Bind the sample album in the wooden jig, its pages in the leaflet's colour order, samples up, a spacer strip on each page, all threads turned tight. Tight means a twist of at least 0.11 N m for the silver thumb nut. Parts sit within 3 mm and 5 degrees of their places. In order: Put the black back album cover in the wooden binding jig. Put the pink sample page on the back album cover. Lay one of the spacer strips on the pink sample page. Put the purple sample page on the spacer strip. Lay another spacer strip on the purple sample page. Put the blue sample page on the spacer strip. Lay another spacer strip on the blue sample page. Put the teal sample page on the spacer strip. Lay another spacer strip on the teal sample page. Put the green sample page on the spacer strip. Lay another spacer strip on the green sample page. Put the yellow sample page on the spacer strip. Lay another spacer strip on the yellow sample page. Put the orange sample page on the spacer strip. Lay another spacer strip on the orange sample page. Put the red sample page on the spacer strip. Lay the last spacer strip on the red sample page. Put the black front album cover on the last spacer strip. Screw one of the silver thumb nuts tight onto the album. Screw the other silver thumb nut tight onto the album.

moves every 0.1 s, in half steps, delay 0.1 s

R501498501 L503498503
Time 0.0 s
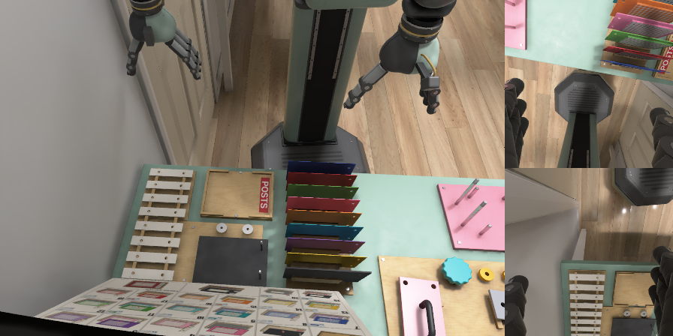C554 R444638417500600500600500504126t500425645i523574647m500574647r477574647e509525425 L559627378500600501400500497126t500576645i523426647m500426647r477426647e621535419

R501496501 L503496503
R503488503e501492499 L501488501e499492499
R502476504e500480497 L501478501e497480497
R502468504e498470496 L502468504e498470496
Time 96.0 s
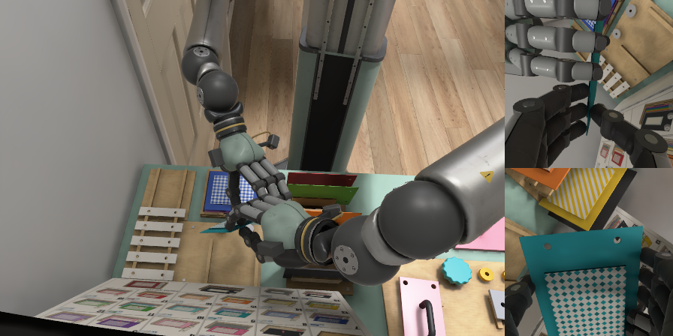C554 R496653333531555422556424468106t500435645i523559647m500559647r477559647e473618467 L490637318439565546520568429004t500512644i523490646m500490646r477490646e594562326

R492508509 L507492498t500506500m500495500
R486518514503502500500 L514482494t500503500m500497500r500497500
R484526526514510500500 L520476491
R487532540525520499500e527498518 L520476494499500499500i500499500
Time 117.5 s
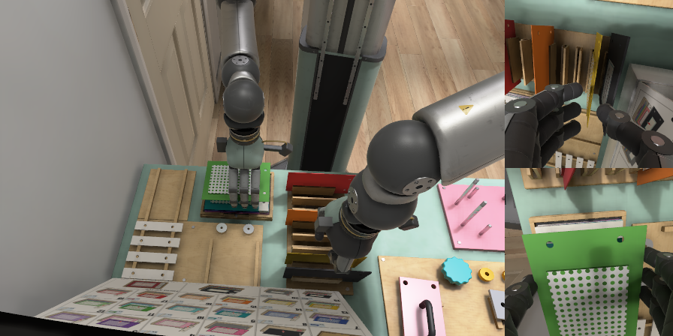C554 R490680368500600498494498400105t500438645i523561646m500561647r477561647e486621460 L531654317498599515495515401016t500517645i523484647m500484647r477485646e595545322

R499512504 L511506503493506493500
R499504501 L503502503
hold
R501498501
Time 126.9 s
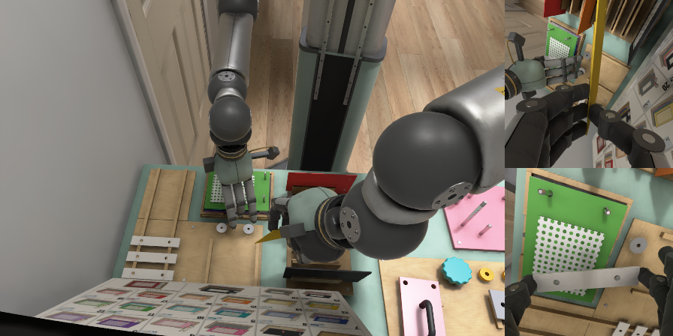C554 R488678362497600500519501402104t500436646i523578645m500558647r477579645e485622453 L506628313464585539522548415000t500508644i523494646m500494647r477494646e596545322

R570494528498536496500 L486486500509478514500
R549502519498524496500 L490492502504488510500
R526514508500512497500
R507518504 L499498501
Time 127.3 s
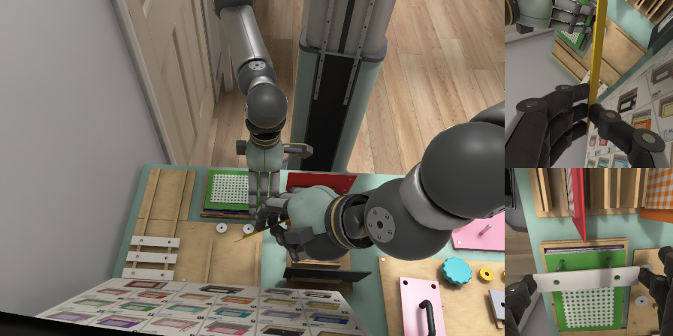C554 R501678367499600500494500400104t500436646i523578645m500558647r477579645e483622455 L502626313451579537528555421000t500508644i523494646m500494647r477494646e601548323

Lt500486494m500509496r500508497
hold
R501498501499500499500
hold
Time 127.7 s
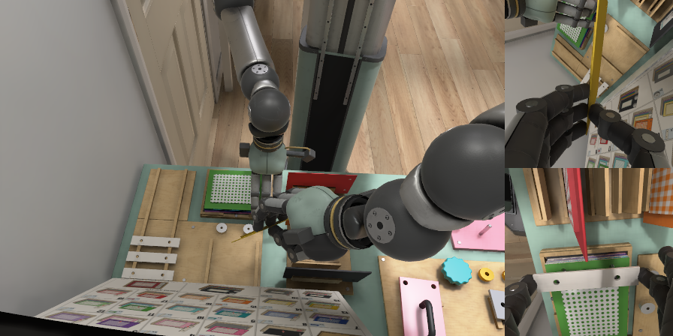C554 R502680367500600500494500400104t500436646i523578645m500558647r477579645e483622456 L502626313451579537528555421000t500508644i523494646m500494647r477494646e601548323

hold
hold
R499500501
Lr500509496
R499500501 L499498504
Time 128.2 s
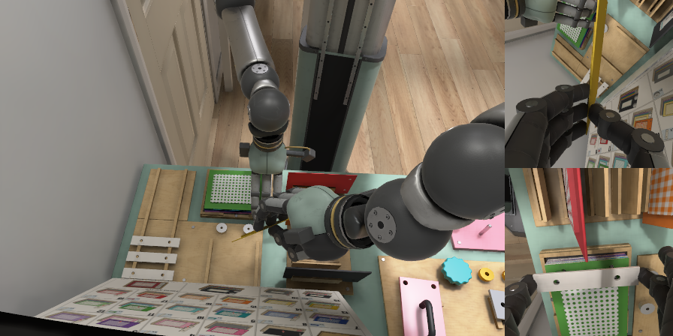C554 R501680367500600499494499400104t500436646i523578645m500558647r477579645e484622456 L502626313451579537528555421000t500507644i523494646m500494647r477494647e601548323

hold
hold
hold
R497500503
R493502504
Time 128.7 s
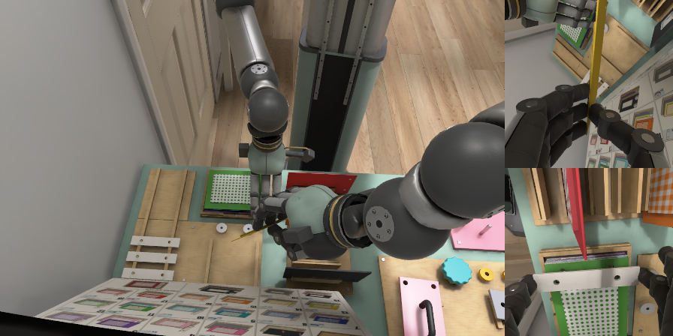C554 R501681367500600499494499400104t500436646i523578645m500558647r477579645e484622456 L502626313451579537528555421000t500507644i523494646m500494647r477494647e601548323

R494504503
R497504503
hold
hold
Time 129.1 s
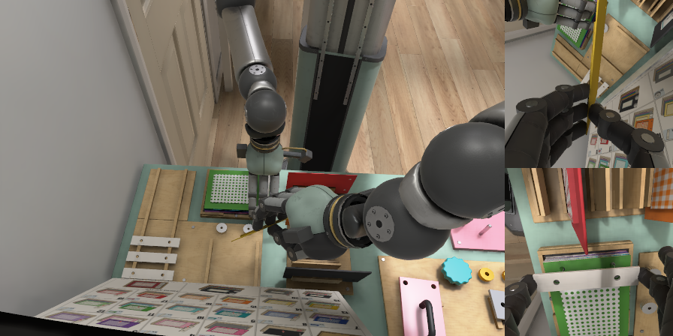C554 R500682367500600500494500400104t500436646i523578645m500558647r477579645e484622457 L502626313451579537528555421000t500507644i523494646m500494647r477494647e601548323

hold
R501504501
R501508501
R501512501
R501516501
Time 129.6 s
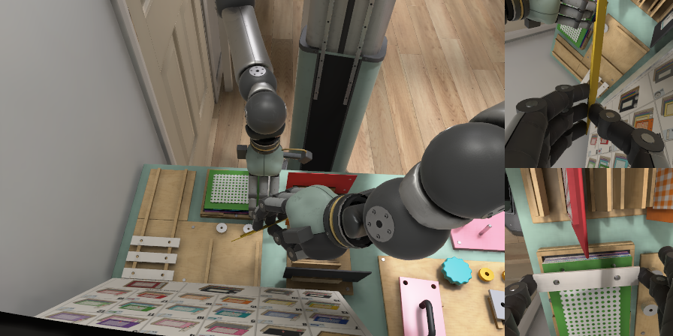C554 R500683367500600499494500400104t500436646i523578645m500558647r477579645e484622456 L502626313451579537528555421000t500507644i523494646m500494647r477494647e601548323

R501518501
R501516501
R500510503
hold
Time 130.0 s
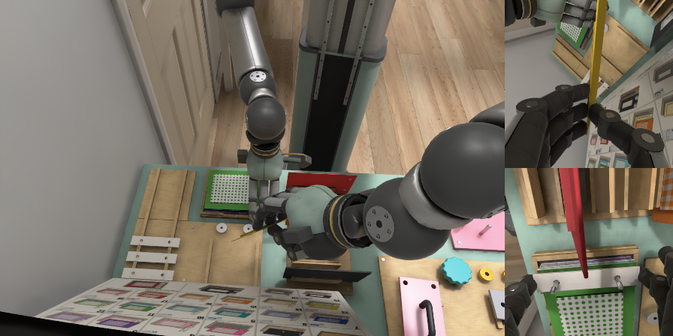C554 R500687367500600500494500400104t500436646i523578645m500558647r477579645e484622456 L502626313451579537528555421000t500507644i523494646m500494647r477494647e601548323

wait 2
Rt500517502i500499500m500473500r500499500
Rt500510503m500484503r500498501
Rt500500503i500497501m500500503r500497501
Rt500491500i500497501m500513500r500496501
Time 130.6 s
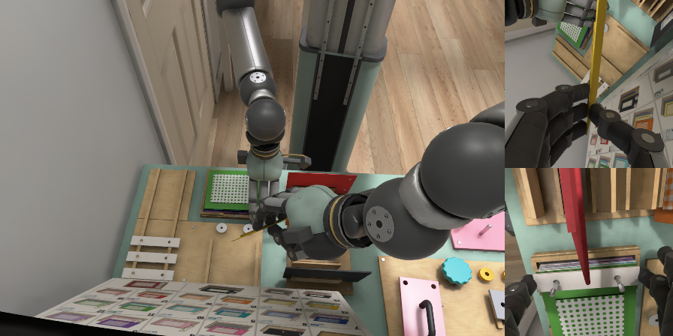C554 R500687367500600499494499400106t500435646i523577645m500559648r477577646e484622456 L502626313451579537528555421000t500507644i523494646m500494647r477494647e601548323

Rm500511499
Ri500498501m500511498
Rt500494498m500507498
Rt500496499
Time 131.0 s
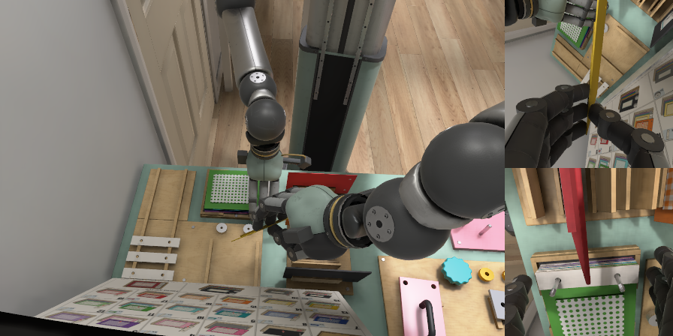C554 R500687367500600499494499400126t500427646i523574646m500571647r477574646e484622456 L502626313451579537528555421000t500507644i523494646m500494647r477494647e601548323

hold
R501490501
R501478501
R498460496494496500500 Lt500487493r500510495
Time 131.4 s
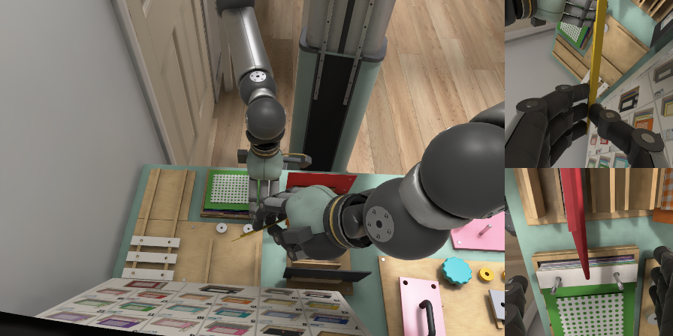C554 R500685367500600499494499400126t500424645i523574647m500573647r477574646e484622456 L502626313451579537528555421000t500507644i523494646m500494647r477494647e601548323

R495440487482486502500
R492430479468476502500
R488436472456468503500
R485442466451462503500 L499502504
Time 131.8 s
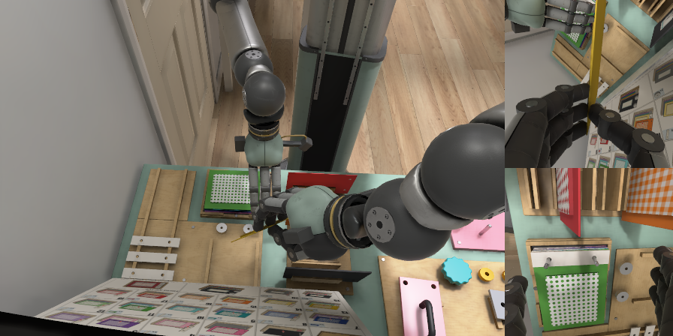C554 R499671362501597477511477403126t500424645i523574647m500573647r477574646e478620463 L502626313451579537528555421000t500508644i523493646m500494647r477494646e601548323

R485446466449462501500 L493508507503500503500
R485446464446462501500 L485518510507500507500
R486446462448462503500 L475528515509498511500
R486444462448460503500 L466534518510498515500
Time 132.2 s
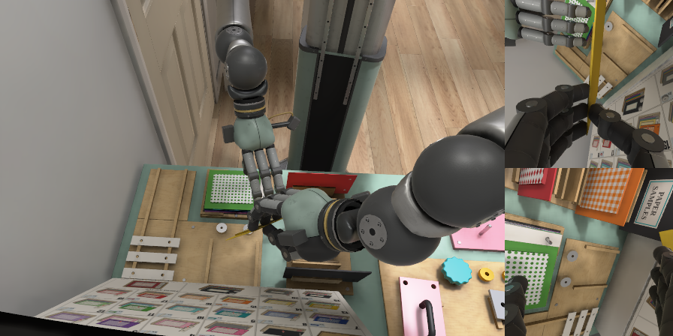C554 R496659352512581443537443426126t500424645i523574647m500573647r477574646e483616475 L498630315447575540526560424000t500508644i523493646m500494647r477494646e599553323

R485448464448462503500 L464536518512500517500
R486454462450464500500 L468532516510500512500
R490464458456468500500e452500484 L479520513506498508500
R499480460469478501500e472508474 L490510507503498506500
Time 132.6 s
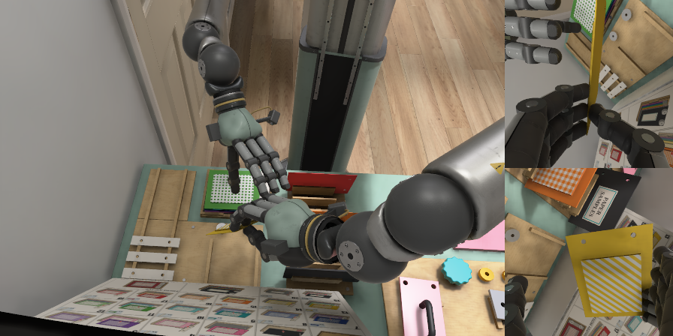C554 R493649343530557423553423464126t500424645i523574647m500573647r477574646e473615475 L491636318440566545521567429000t500508644i523493646m500494647r477494646e595561326

R508500469486490500500e492512470
R511506480
R508504491
hold
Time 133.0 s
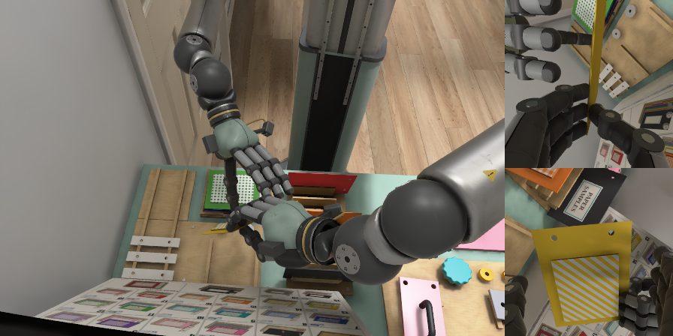C554 R495649338533552421555421471126t500424645i523574647m500573647r477574646e473616471 L491637318439565546520568429000t500508644i523493646m500494647r477494646e595561326

hold
hold
hold
R508512483500498500500t500502500i500498500m500498500r500497500
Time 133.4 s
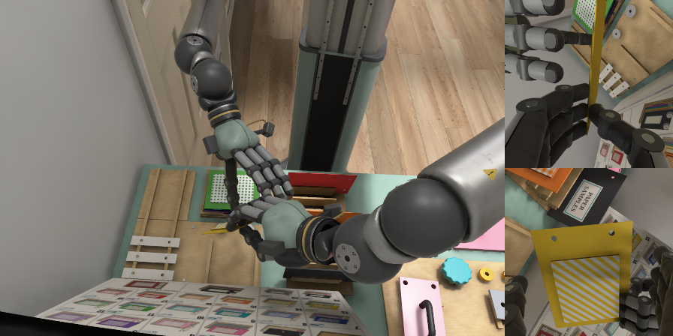C554 R495649338533552421555421471126t500424645i523574647m500573647r477574646e473617471 L491637318439565545520568429000t500508644i523493646m500494647r477494646e595561326

R515524467501496501500t500505500i500495500m500494500r500494500
R512516476501496501500t500508500i500492500m500491500r500491500
Rt500510500i500490500m500490500r500490500
Rt500510500i500490500m500495500r500495500
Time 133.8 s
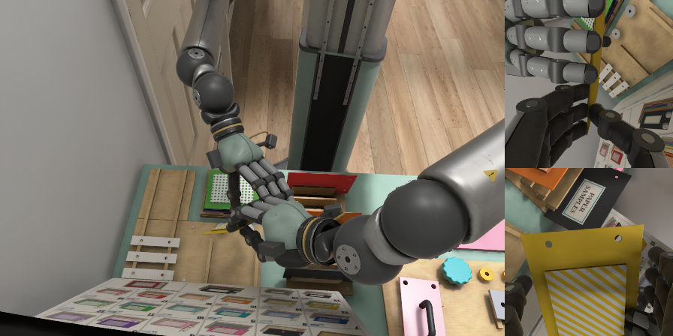C554 R497653333535553423556422472115t500432645i523566647m500564647r477565647e473618466 L491637318440565546520568429000t500508644i523493646m500494647r477494646e595561326

Rt500508500i500496500m500496500r500495500
Rt500501500i500496500m500496500r500496500 Lt500488494i500509496m500510495r500509496
Rt500497500i500500501m500499500r500498500
Rt500501502i500497501m500498501r500498501
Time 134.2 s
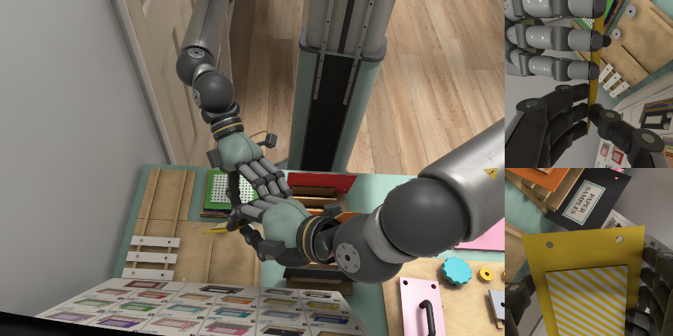C554 R497653333535553422556422472108t500435645i523561647m500560647r477560646e473618466 L491637318440565545520568429000t500508644i523494646m500494646r477494646e595561326

Rt500507502m500498501r500498501
Rt500507502i500497500m500497501r500496501
Rt500508501i500494500m500494500r500494500
Rr500493500
hold
Rt500508501 Lt500490496i500506497m500507497r500506497
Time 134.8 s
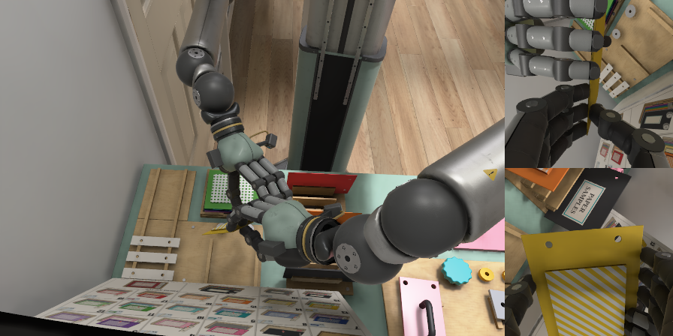C554 R497653333535553423556422472106t500435646i523559647m500559647r477559646e473618466 L491637318439565545520568429000t500508644i523494646m500494646r477494646e595561326

R500500503r500495501 Lt500497499i500502499m500502499r500502499
R500502503 L500500503t500501500i500499500m500499500r500499500
R500502503
R500500503 L500500503t500501500i500499500m500499500r500499500
R500500503 Lt500501500
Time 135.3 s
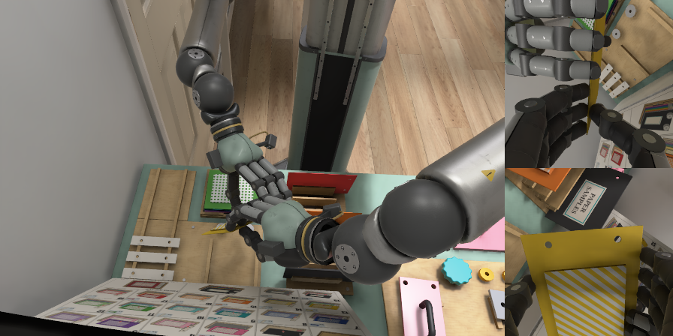C554 R496653333535553423556422472106t500435645i523559647m500559647r477559647e473618466 L491637318440565545520568429000t500510645i523492647m500493647r477493646e594562326

R500500503 L500500503t500503500i500497500m500497500r500497500
R500500503 L500500503t500508500i500493500m500493500r500493500
R497502503 L502498504m500493500r500493500
R492510506 L507490501t500505500
